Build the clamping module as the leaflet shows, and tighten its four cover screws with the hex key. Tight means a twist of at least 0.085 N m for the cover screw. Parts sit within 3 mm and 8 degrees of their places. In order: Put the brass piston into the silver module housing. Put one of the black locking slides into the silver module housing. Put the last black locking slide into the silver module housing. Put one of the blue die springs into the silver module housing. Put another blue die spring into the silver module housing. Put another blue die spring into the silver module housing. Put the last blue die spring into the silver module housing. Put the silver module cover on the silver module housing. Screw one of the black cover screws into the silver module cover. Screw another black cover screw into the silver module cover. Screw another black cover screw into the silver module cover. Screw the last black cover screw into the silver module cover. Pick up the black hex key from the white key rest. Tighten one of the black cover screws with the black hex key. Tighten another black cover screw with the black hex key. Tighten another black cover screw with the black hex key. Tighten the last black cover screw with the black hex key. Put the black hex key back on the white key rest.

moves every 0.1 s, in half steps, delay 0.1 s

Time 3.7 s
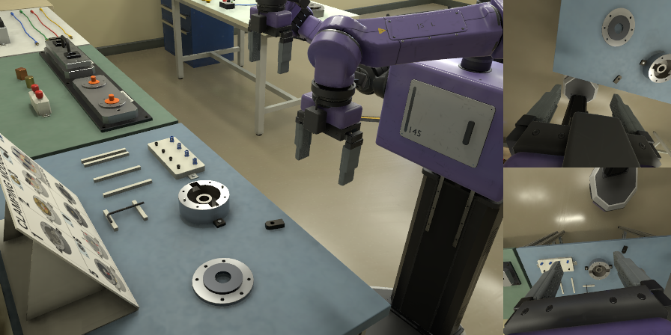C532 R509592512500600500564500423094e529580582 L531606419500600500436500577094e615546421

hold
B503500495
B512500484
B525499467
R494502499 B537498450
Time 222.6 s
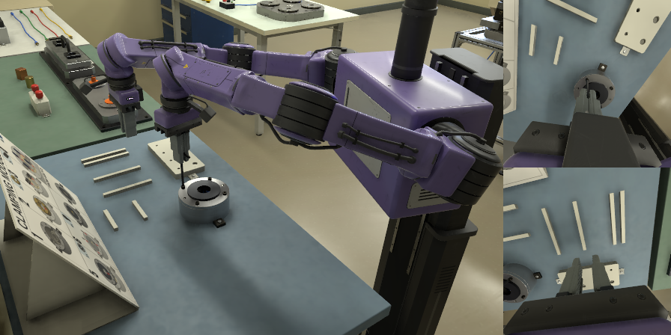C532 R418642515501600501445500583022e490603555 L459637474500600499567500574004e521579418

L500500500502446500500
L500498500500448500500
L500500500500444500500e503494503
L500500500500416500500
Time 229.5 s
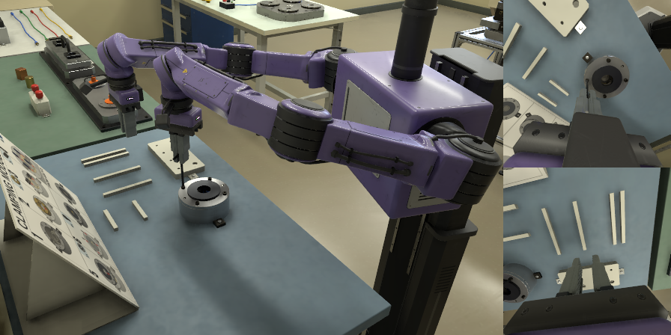C532 R418642515501600501445500583022e489603555 L459637474500600500596500472004e519585416

L500500500500346500500
L500500498500344500500e511468513
L498498498500344500500
L500498498500346498500
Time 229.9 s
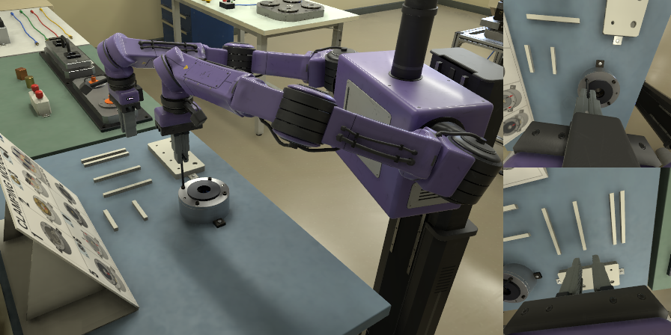C532 R418642515501600501445500583022e490603555 L459637474500600499589500546004e521579418

L500498500500346500500e512472517
L500498500500346500500
L500500500500344500500
L500500498502344500500e514472520
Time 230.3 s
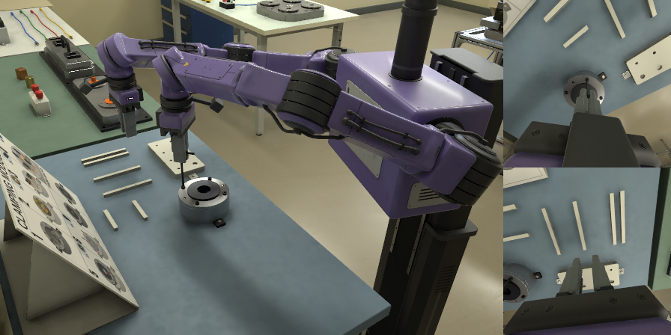C532 R418642515501600501445500583022e489603555 L459637474500600500509500600004e523574421

L500500498502344500500
L502498498500354500500
L500500500500396500500
L500502500
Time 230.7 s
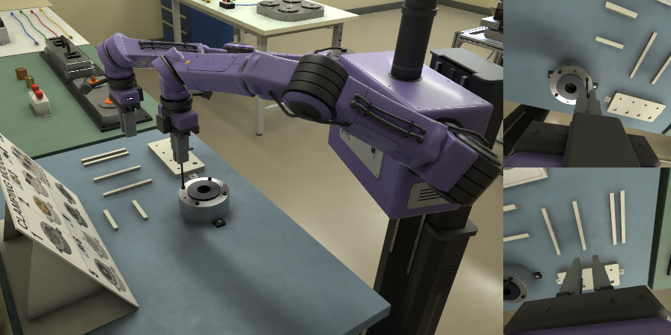C532 R418642515501600501445500583022e489604555 L459637474500600500429500570004e526570424

L500508500
L500512498
L500510498500502500500
hold
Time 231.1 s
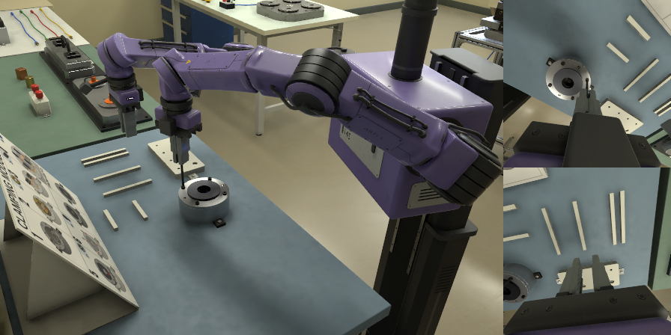C532 R418642515501600501445500583022e489604555 L459638474500600500414500551004e526569426

hold
hold
L500502500500550500500e491512486
L500502500500598500500
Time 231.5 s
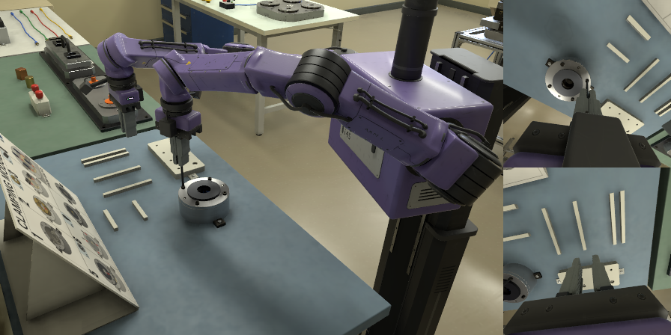C532 R418642515500600501445500583022e489604555 L459638474500600500415500552004e526569426

L500502500500640500500
L500502500500652498500e483530474
L500502500500656498500
L500502500500656498500
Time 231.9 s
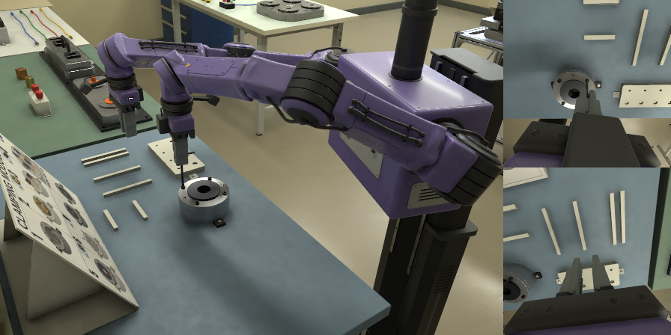C532 R418642515500600501445500583022e490604555 L459638474500600500462500592004e524572422

L502502500500656500500e483534478
L502502500500656500500
L502502500500654500500
L500502500500654498500e489536483
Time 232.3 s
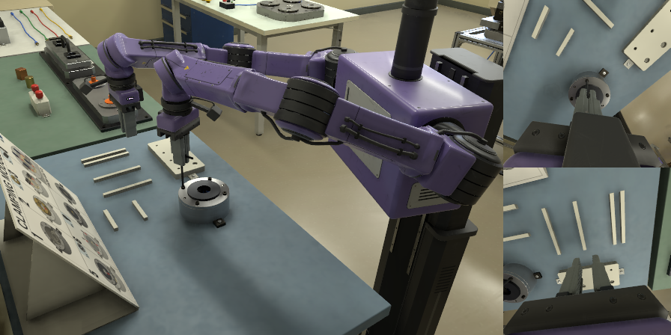C532 R418642515501600501445500583022e489604555 L459638474500600500558501582004e522577419

L500502500500654498500
L500502500500656500500
L500502500500656500500e491538488
L502502500502656500500
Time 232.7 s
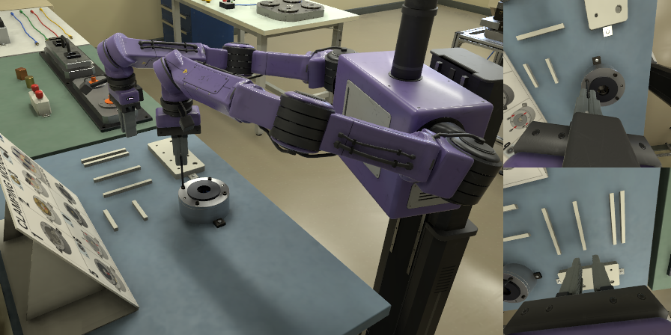C532 R418642515501600501445500583022e489604555 L459639474500600499600500507004e520582417

L500502500500654500500
L500502500500648498500e493538494
L500502500500622500500
L500502500500590500500
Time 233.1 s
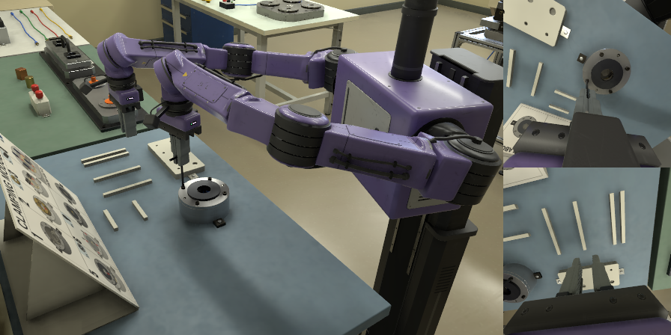C532 R418642515500600501445500583022e489604555 L459639474500600499570500428004e519588415

L502502498502566500500
L500502500502554500500
L500502500500552500500
L500502500500550498500e497518503
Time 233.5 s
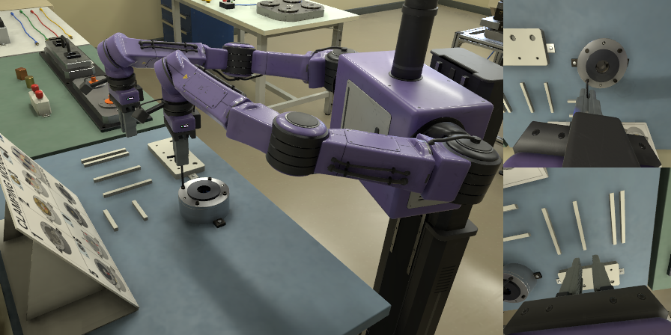C532 R418642515500600501445500583022e490603555 L459639474499600500536500407004e518591414

L500502500500550500500
L500502500500550500500
L502502500500552500500
L500502500500552500500
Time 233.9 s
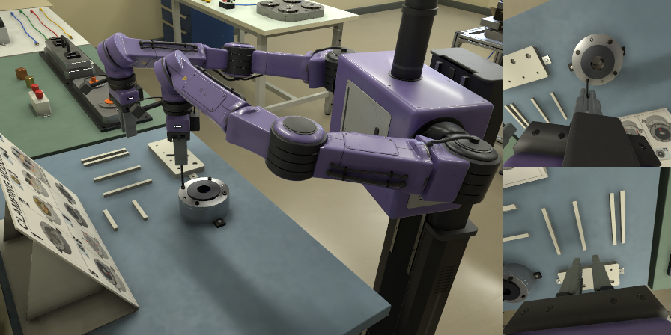C532 R418642515500600501445500583022e489603555 L459639474499600500507500400004e518593414

L500502500500552500500
L500502500500556500500e500518498
L500502498500584500500
L500502498500614498500e500532502
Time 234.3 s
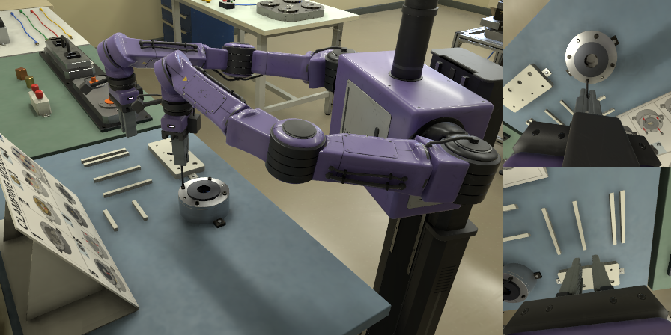C532 R418642515500600501445500583022e489603555 L459639474499600500476500403004e518595414

L500502500500640498500
L500502500500642500500e498536508
L500496500500606500500
L502490500500550500500
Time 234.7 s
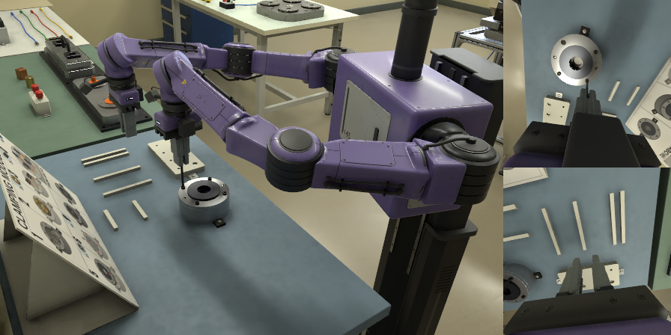C532 R418642515501600501445500583022e489603555 L459639474500600500416500446004e517599415

L500488500500470500500
L502488500500406500500e501472496
L502494498500364500500e502466490
L502498500502350500500
